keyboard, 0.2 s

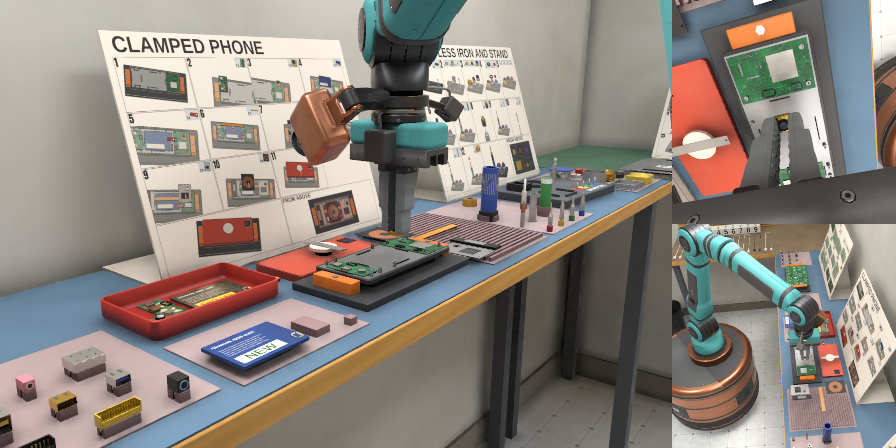R 72 183 748, 0 100 0, 75 0 -66, 9. Camera 248, 0 24 97, 100 1 0

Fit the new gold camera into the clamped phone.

> d10 f6 w27 x1
